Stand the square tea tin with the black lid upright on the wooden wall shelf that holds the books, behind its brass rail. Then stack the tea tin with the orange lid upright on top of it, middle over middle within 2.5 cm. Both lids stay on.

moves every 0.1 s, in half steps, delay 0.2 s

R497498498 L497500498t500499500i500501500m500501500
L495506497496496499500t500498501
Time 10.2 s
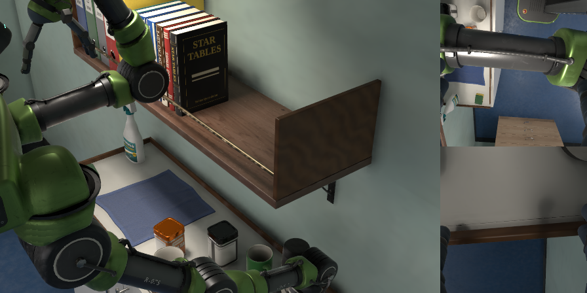C532 R539808503500600500582500557126t500425646i512574647m488574647e487722467 L410625544500600500418500443126t500575645i512426647m488426647e449649569

L495516494490492500500t500485505i500512504m500512504
L496528492482484497500t500496500i500504500m500504500
L500540490475478497500t500485503i500512503m500512503
L505552493470472494500t500468503i500525504m500525504
L511562495467466491500t500498500i500502500m500502500
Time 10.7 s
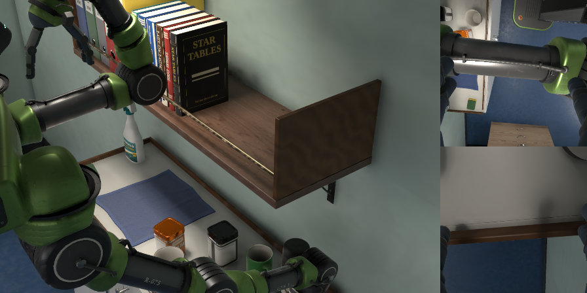C532 R539808503500600500582500557126t500425646i512574647m488574647e487721467 L410629542501600491423495437114t500565648i512434648m488434648e445655575

L521574498462460488500t500515495i500490496m500490496
L530582502462456485500
L540590506462452481500i500490497m500490497
L546592511463450479500
L554596514465450477500
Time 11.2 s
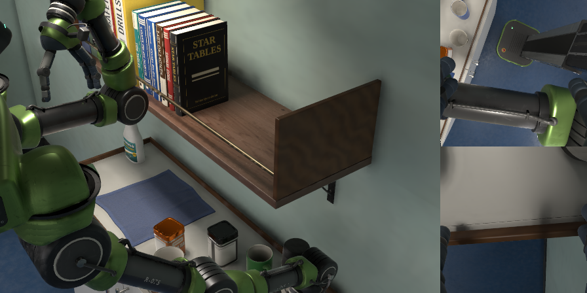C532 R539808503500600500582500557126t500425646i512574647m488574647e487722467 L416646542516593466444481420119t500569646i512432647m488432647e428681588

L559598517467450477500
L564602521470448476500
L569604524473446476500
L571610528476446475500
L573616532477446477500
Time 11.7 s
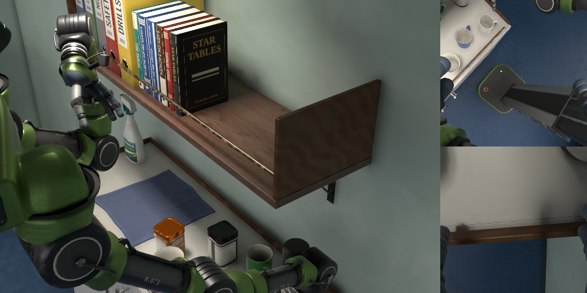C532 R539808503500600500582500557126t500425646i512574647m488574647e487722467 L431668546547577457473466410122t500570645i512431647m488431647e405716581

L572622534483448478500
L571626535490450483500
L568628539498456489500
L566628542503460492500
L564628545509464494500
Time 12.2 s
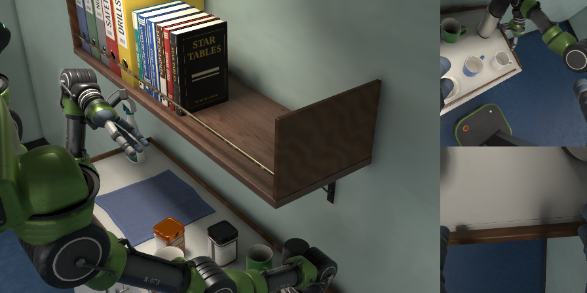C532 R539808503500600500582500557126t500425646i512574647m488574647e487721467 L447694555572563471503456410122t500570645i512431647m488431647e386742550

L563630547514468498500
L563630547517470500500
L561630548518472503500
L561628548518472503500
L562626551519474504500
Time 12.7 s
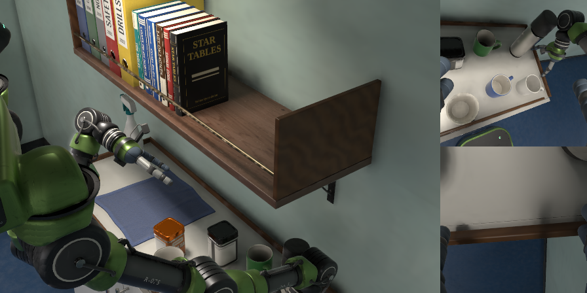C532 R539808503500600500582500557126t500425646i512574647m488574647e487721467 L462723566577563496524464410122t500570645i512431647m488431647e376748529

L566624552521474505500
L568624553521476508500
L570622554523476509500
L570618557523476509500
L568610553521478508500
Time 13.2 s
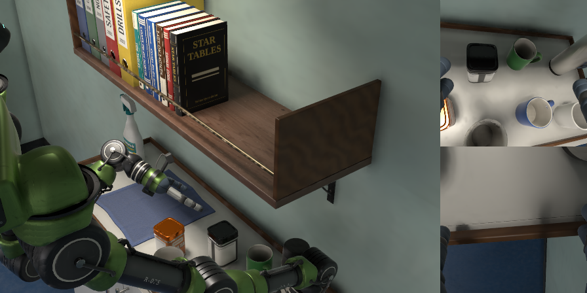C532 R539808503500600500582500557126t500425646i512574647m488574647e487721467 L476751578572566520543479412122t500570645i512431647m488431647e373749523

L563600549519480508500
L556586542517482507500
L549572537515486506500
L541558529514488505500
L534544521509490504500
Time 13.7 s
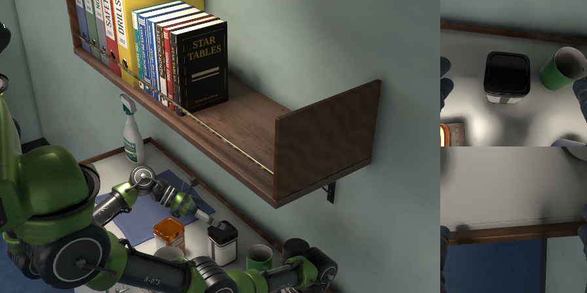C532 R539808503500600500582500557126t500425646i512574647m488574647e487721467 L488774590564566540557495418122t500570645i512431647m488431647e377748526

L522528513506494502500
hold
hold
hold
hold
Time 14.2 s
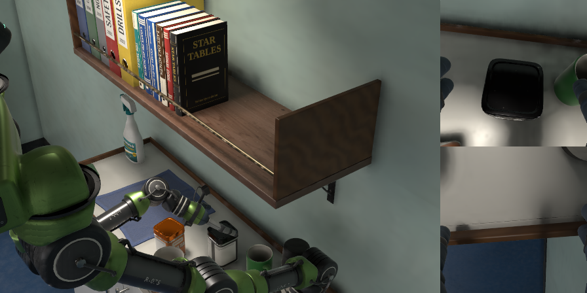C532 R539808503500600500582500557126t500425646i512574647m488574647e487721467 L493780593560565545560500420122t500570645i512431647m488431647e381748528

hold
hold
L498496499
hold
hold
L497498498
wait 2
L501520498500502500500t500494500i500505500m500505500
L504542498
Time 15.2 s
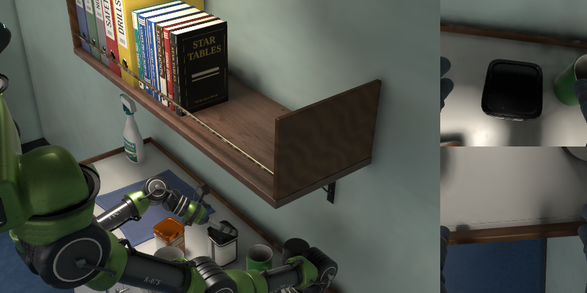C532 R539808503500600500582500557126t500425646i512574647m488574647e487721467 L493780593561565545560500420122t500570645i512431647m488431647e381748528

L506564499500504500500t500494500i500505500m500505500
L504574501502504501500t500495500i500504500m500504500
L504576501t500494500i500504500m500504500
L502572501500502500500t500495500i500504500m500504500
L503560500t500495500i500504500m500504500
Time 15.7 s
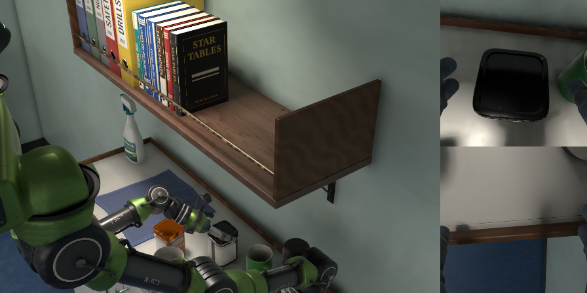C532 R539808503500600500582500557126t500425646i512574647m488574647e487721467 L494791594561565544558500419107t500562645i512438647m488438647e382747529

L502546501t500494500i500504500m500504500
L500526500t500494500i500504500m500504500
Lt500494500i500505500m500505500
Lt500494500i500505500m500505500
Lt500494500i500505500m500505500
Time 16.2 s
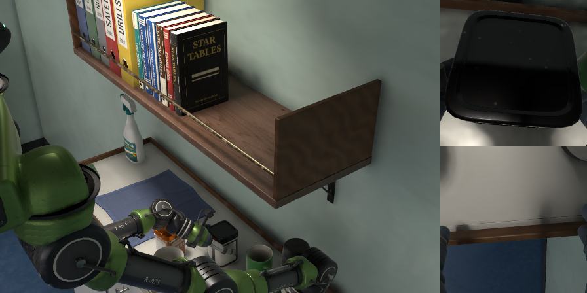C532 R539808503500600500582500557126t500425646i512574647m488574647e487721467 L495802594562565544558500418093t500553645i512444647m488444647e384747531

Lt500494500i500505500m500505500
Lt500495500i500505500m500505500
Lt500495500i500505500m500505500
Lt500495500i500505500m500505500
Lt500495500i500505500m500505500
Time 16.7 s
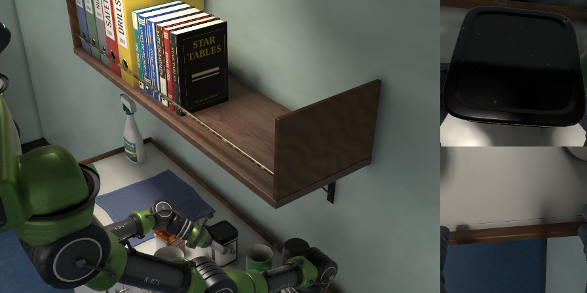C532 R539808503500600500582500557126t500425646i512574647m488574647e487721467 L495802594562565544558500418077t500545645i512451647m488451647e384747531

Lt500501500i500505500m500505500
Lt500499500i500501500m500501500
Lt500488499i500508500m500508500
Lt500476496i500515499m500515499
Lt500470493i500522497m500522497
hold
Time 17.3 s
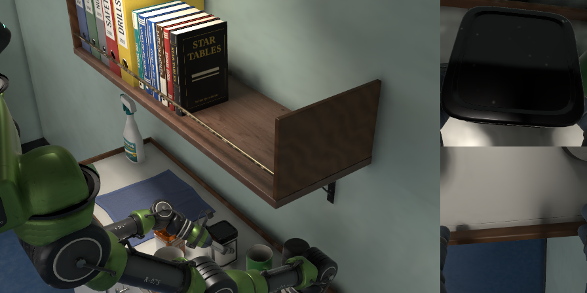C532 R539808503500600500582500557126t500425646i512574647m488574647e487721467 L495802594562566544558500418068t500541645i512455647m488455647e384747531

L498496499t500472493i500524497m500524497
L500482497500502500500
L502466497499506502500
L505446493500508503500
L505430486502510501500
L502416477502514501500
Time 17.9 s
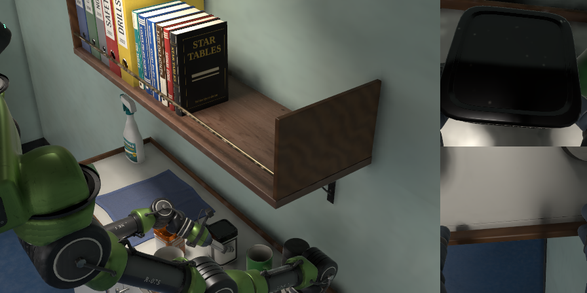C532 R539808503500600500582500557126t500425646i512574647m488574647e487721467 L495799594562566542556500417067t500540645i512455647m488455647e384747531

L497406466500518500500
L492396453500520500500
L487388439500522500500
L480382425498526499500
L472380414498528499500
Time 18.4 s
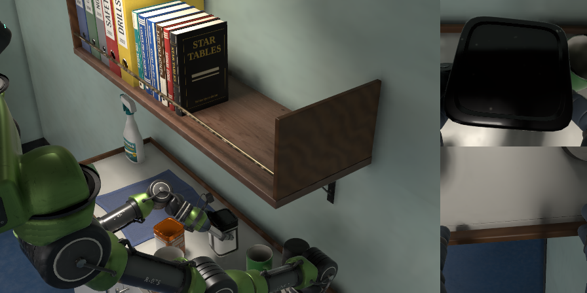C532 R539808503500600500582500557126t500425646i512574647m488574647e487721467 L495780587566566535546501411067t500539645i512455647m488455647e382747529

L467382405498528499500
L466382400498528499500
L463386396497530498500
L462386395495530497500
L462388395495530497500
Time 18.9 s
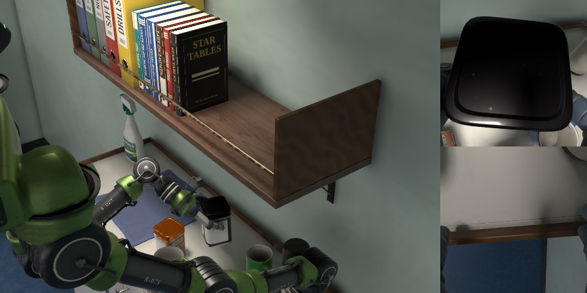C532 R539808503500600500582500557126t500425646i512574647m488574647e487721467 L489754567572566520527500404067t500539645i512455647m488455647e378748525

L463388393496528495500
L466386395496528495500
L471382396496528495500
L479378402495526497500
L485374406493526495500
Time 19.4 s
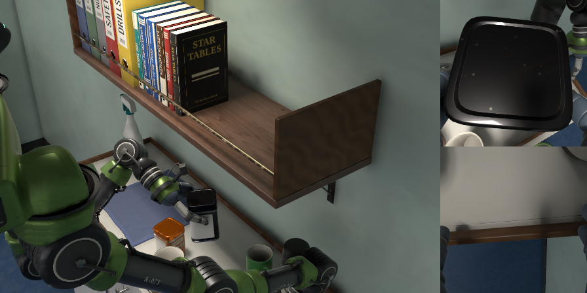C532 R539808503500600500582500557126t500425646i512574647m488574647e487721467 L482730544576564502506497400067t500539645i512455647m488455647e380748525

L494368415493524495500
L501362422492524494500
L511356429492522494500
L518354437492520494500
L525352444492516494500
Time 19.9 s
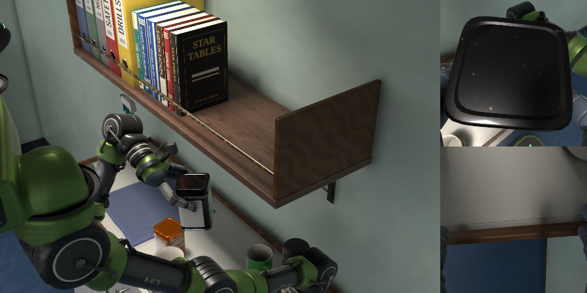C532 R539808503500600500582500557126t500425646i512574647m488574647e487721467 L480702524577562486487493401067t500539645i512455647m488455647e402742533

L531352453493512495500
L538352463493508495500
L546356476495502497500
L558368494495494497500
L567386513497486498500
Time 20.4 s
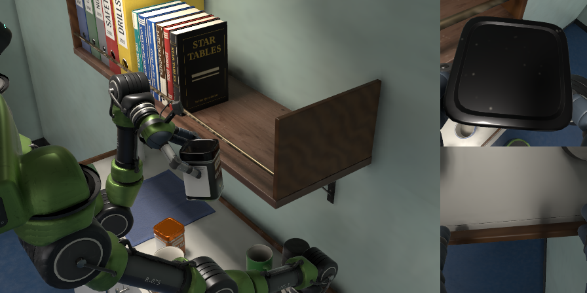C532 R539808503500600500582500557126t500425646i512574647m488574647e487721467 L487670513577559475477488403067t500539645i512455647m488455647e434720539

L580412539501474498500
L592438560504462501500
L603466580506452502500
L606488592508446503500
L605512601509442504500
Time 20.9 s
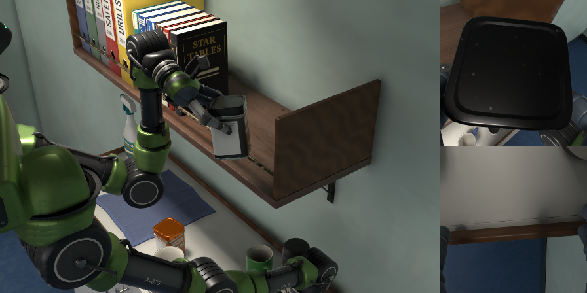C532 R539808503500600500582500557126t500425646i512574647m488574647e487722467 L505649520580559488494488401067t500539645i512455647m488455647e448702540

L600530600511440505500
L589548592510444507500
L575560580508450506500
L559570566508458506500
L545572554505466506500
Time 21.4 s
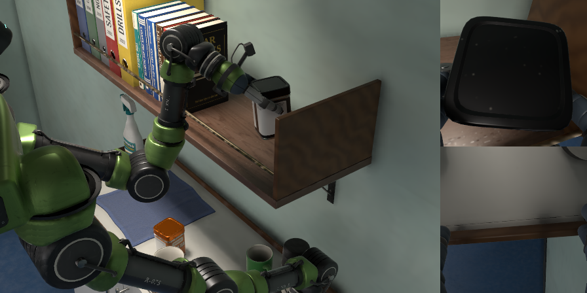C532 R539808503500600500582500557126t500425646i512574647m488574647e487722467 L528653542574563525536495407067t500539645i512455647m488455647e450700537

R496496499 L531570539504474505500
L519564528502480504500
L512554518502488504500
L505540511500492503500
L501524506500496503500
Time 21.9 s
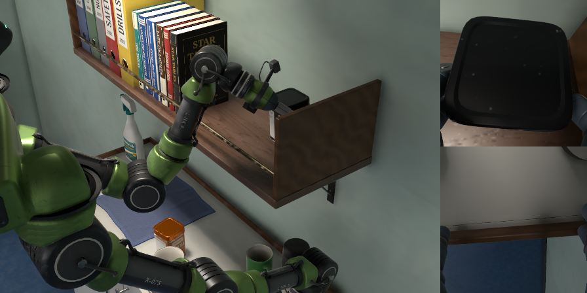C532 R539808503500600500582500557126t500425646i512574647m488574647e487722467 L538668552564565542556499417067t500539645i512455647m488455647e447706534

hold
hold
hold
hold
L494504501
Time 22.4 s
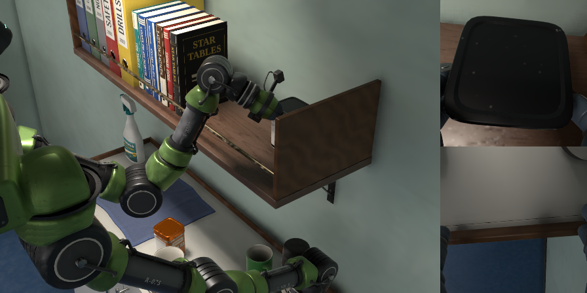C532 R539808503500600500582500557126t500425646i512574647m488574647e487722467 L538673553561566544558501418067t500539645i512455647m488455647e446707534

L494508501
L494512501
L496496499
L497496500
hold
hold
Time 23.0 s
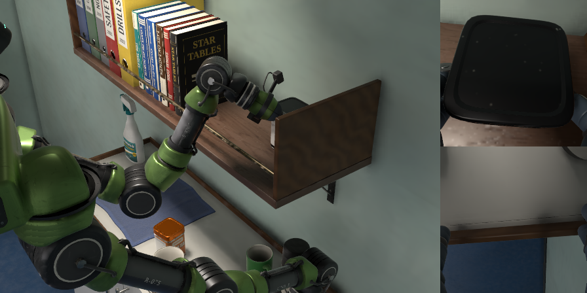C532 R539808503500600500582500557126t500425646i512574647m488574647e487721467 L538673553561566544558501418067t500539645i512455647m488455647e446707534

hold
hold
L493498500t500482497i500516499m500516499
Lt500496500i500504500m500504500
Lt500501500i500499500m500499500
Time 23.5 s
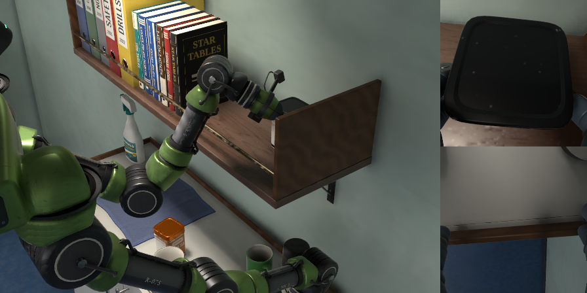C532 R539808503500600500582500557126t500425646i512574647m488574647e487722467 L539673553561566544558501418067t500540645i512455647m488455647e446707534

L496498499t500502500i500498500m500498500
L494498498t500503500i500497500m500497500
L491494496t500506500i500495500m500495500
L481488489498500499500t500517500i500487500m500487500
L468478480t500523500i500480500m500480500
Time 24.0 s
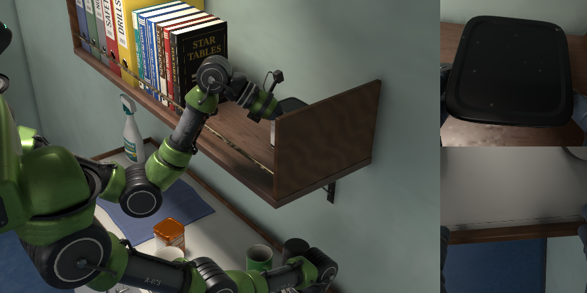C532 R539808503500600500582500557126t500425646i512574647m488574647e487722467 L538673553561566544558501418076t500544645i512451647m488451647e446708534

L450468470497502498500t500522500i500481500m500481500
L433458460495504497500t500513500i500490499m500490499
L413448453487506494500
L397442452481506492500
L379440453472508488500
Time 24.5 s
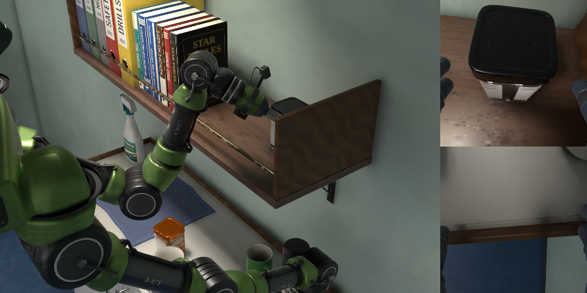C532 R539808503500600500582500557126t500425646i512574647m488574647e487722467 L527666546564566540556496417122t500570645i512431647m488431647e446708532

L362444459466510486500
L354460468458514487500
L353484479456514493500
L359518496458514504500
L368550510464514513500
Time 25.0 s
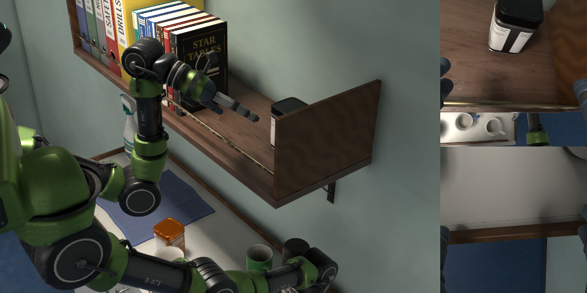C532 R539808503500600500582500557126t500425646i512574647m488574647e487721467 L499656537573567517547469417122t500570645i512431646m488431646e443710540

L390580527473512520500
L410604541481512523500
L429620555488510524500
L442630562496508519500
L449634565502504514500
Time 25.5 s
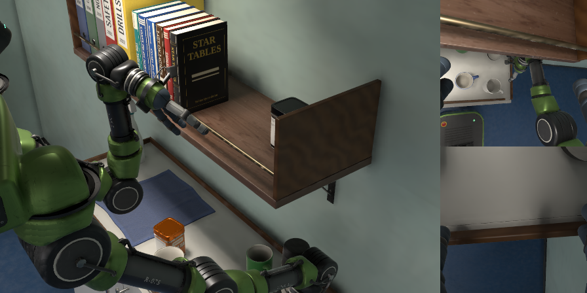C532 R539808503500600500582500557126t500425646i512574647m488574647e487721467 L476674543564577497545460420122t500570645i512431646m488431646e424723553

L455636564507500510500
L458638563511496508500
L458638563514494505500
L461640563518492503500
L462638564518490503500
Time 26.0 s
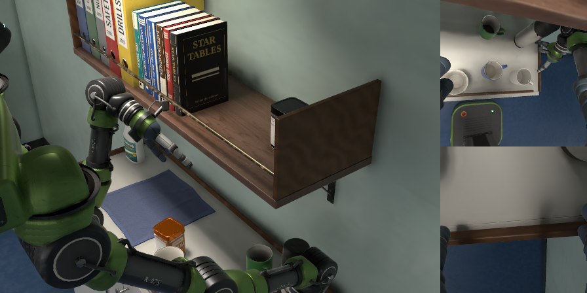C532 R539808503500600500582500557126t500425646i512574647m488574647e487721467 L466704558558581501548467418122t500570645i512431646m488431646e396741544

L464640565519488504500
L467638565520488502500
L470640567520488502500
L471638568520488502500
L473638569522488503500
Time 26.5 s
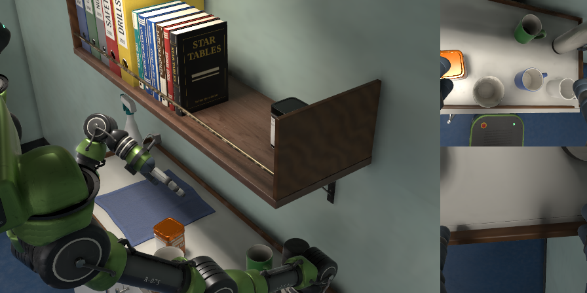C532 R539808503500600500582500557126t500425646i512574647m488574647e487721467 L459735573556581517555479419122t500570645i512431646m488431646e375748526

L474634568522488503500
L477626564520488502500
L480614559519490501500
L483598549518490503500
L484582543516492502500
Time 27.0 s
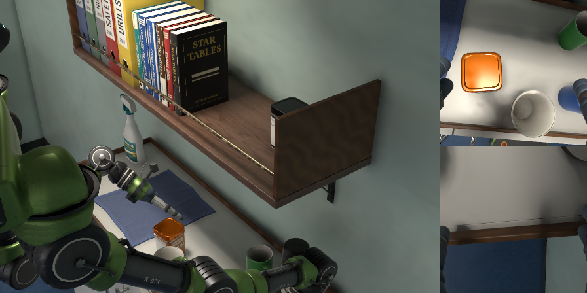C532 R539808503500600500582500557126t500425646i512574647m488574647e487721467 L453765588553578533562492422122t500570645i512431646m488431646e367749515

L487564532512494501500
L490548525509496501500
L495528514
L497512505503498500500
hold
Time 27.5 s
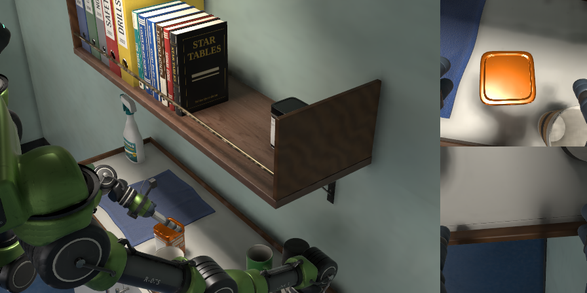C532 R539808503500600500582500557126t500425646i512574647m488574647e487721467 L451779596550576542565499424122t500570645i512431646m488431646e366748513

L498498499
hold
L500500500500498500500t500496500i500505500m500505500
L502518501502494501500t500495500i500506500m500506500
L507540505502488501500t500495500i500505500m500506500
L510562507502486501500t500495500i500505500m500506500
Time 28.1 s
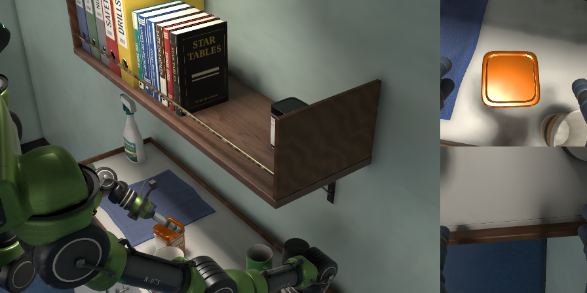C532 R539808503500600500582500557126t500425646i512574647m488574647e487721467 L451780596550575543566499425115t500567646i512435647m488435646e366748513

L513576509500486500500t500495500i500505500m500506500
L512578511500490500500t500495500i500505500m500506500
L509572511500494500500t500495500i500505500m500506500
L507558510t500496500i500505500m500506500
L505544506t500495500i500505500m500506500
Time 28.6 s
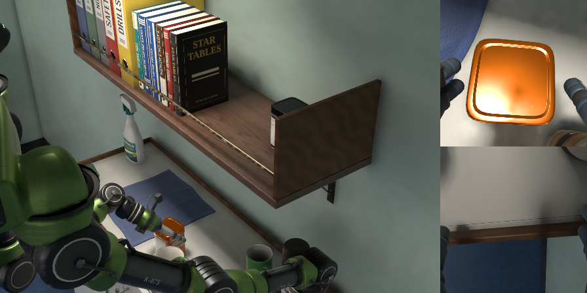C532 R539808503500600500582500557126t500425646i512574647m488574647e487721467 L454796599545575548573500431099t500560646i512442646m488444646e366749514

L503526502t500495500i500505500m500506500
Lt500495500i500506500m500506500
Lt500495500i500506500m500506500
L498498499t500495500i500506500m500506500
Lt500495500i500506500m500506500
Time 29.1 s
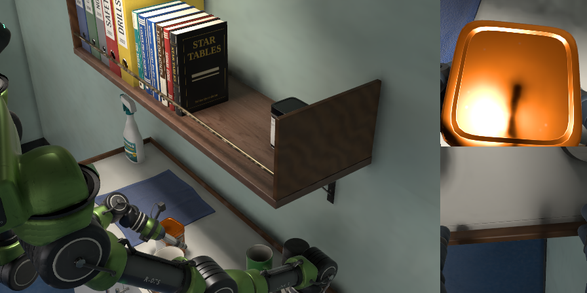C532 R539808503500600500582500557126t500425646i512574647m488574647e487721467 L455802600545575548573500432084t500552646i512450646m488452646e367749515

Lt500495500i500505500m500506500
Lt500495500i500505500m500501500
Lt500495500i500505500m500499500
Lt500501500i500505500
Lt500499500i500501500m500501500
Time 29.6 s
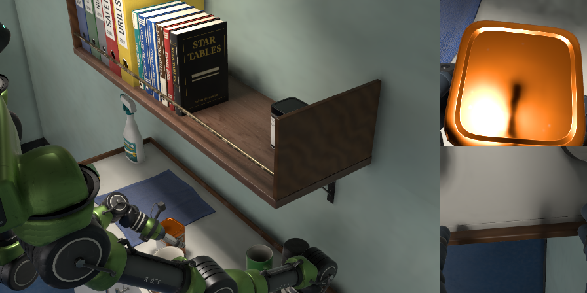C532 R539808503500600500582500557126t500425646i512574647m488574647e487721467 L455802600545575548573500432072t500546646i512458646m488456646e367749515

Lt500486498i500511499m500512499
Lt500471494i500521497m500522497
Lt500462490i500529494m500529495
Li500529494
Lt500463490i500532493m500532494
L498496499
L499484502
L500466503
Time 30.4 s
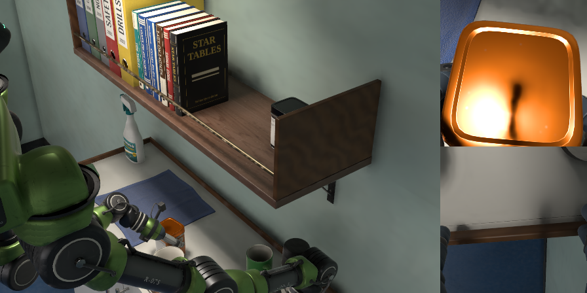C532 R539808503500600500582500557126t500425646i512574647m488574647e487721467 L455802600545575548573500432067t500542645i512459646m488458646e367749515

L503446507502502501500
L504430505
L506414502502504501500
L511400495502506501500
L515388486502508501500
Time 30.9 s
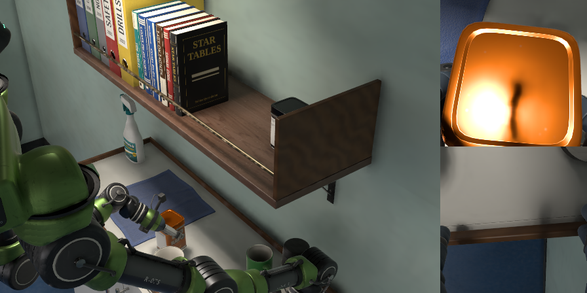C532 R539808503500600500582500557126t500425646i512574647m488574647e487721467 L456790601545576548572501431067t500542645i512459646m488458646e367749516

L518378474502508501500
L522372455500508503500
L528370436500510503500
L532374417499512502500
L535382402499512502500
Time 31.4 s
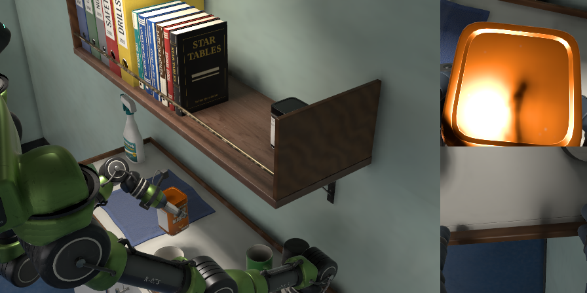C532 R539808503500600500582500557126t500425646i512574647m488574647e487721467 L461764594547576546567503426067t500542645i512459646m488458646e369749519

L536392391496512502500
L539400383497514500500
L541406380497514500500
L541412377497514500500
L542414375496514499500
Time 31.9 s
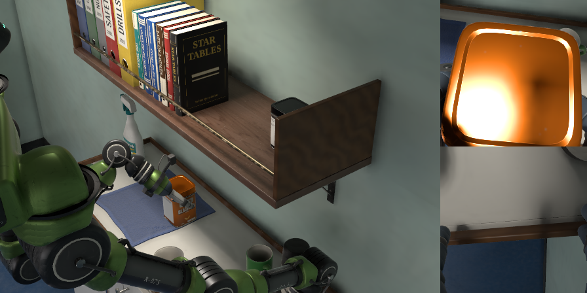C532 R539808503500600500582500557126t500425646i512574647m488574647e487721467 L469741571550577540560503420067t500542645i512459646m488458646e374749522

L543414374496514499500
L545414375494514498500
L545412375494514498500
L543412376495514497500
L544410379495514494500
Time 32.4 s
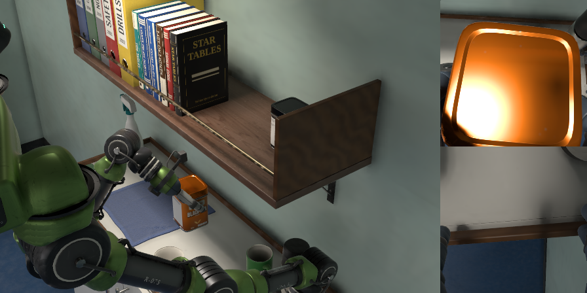C532 R539808503500600500582500557126t500425646i512574647m488574647e487721467 L479722543553578533552500415067t500542645i512459646m488458646e389747525

L545406385495514494500
L545402387496512492500
L547398391496512492500
L549396395494512491500
L553390400494512491500
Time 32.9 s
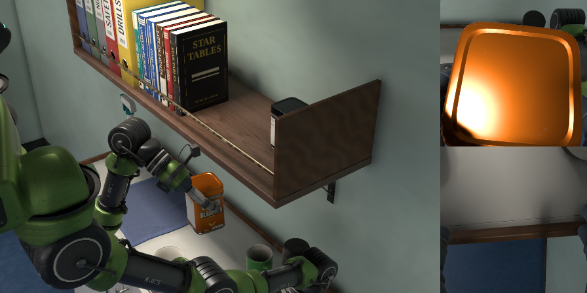C532 R539808503500600500582500557126t500425646i512574647m488574647e487721467 L490702518560576525543496410067t500542645i512459646m488458646e413738519

L554388406495512489500
L554384410495512489500
L554382413495512489500
L553378418496510492500
L553376425497510493500
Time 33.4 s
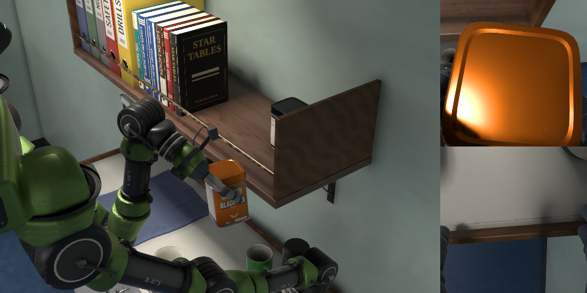C532 R539808503500600500582500557126t500425646i512574647m488574647e487721467 L503677497566573517535490407067t500542645i512459646m488458646e435721507

L553372432497510493500
L552366441499508494500
L550362450499508494500
L550358464
L547356482
